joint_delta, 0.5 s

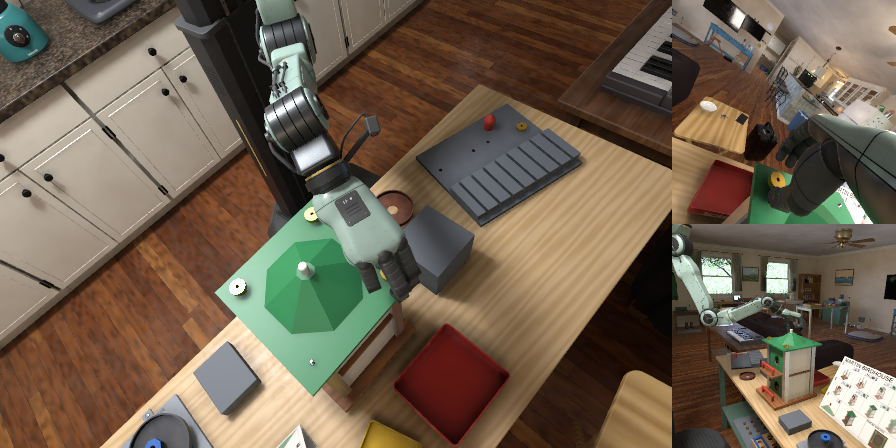R joints 42 17 98 16 -64 -18, 608 -373 349, 24 -11 -96, 88 -39 27, 40, tips 17 24 149, 31 83 150, 9 84 150, -13 49 80. Torso joints 826. Base. Camera 770 -559 915, -43 31 -85, 78 60 -18

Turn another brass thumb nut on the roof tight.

R475536445481522521496t506505500i500501500m500500500r500500499 B500500500
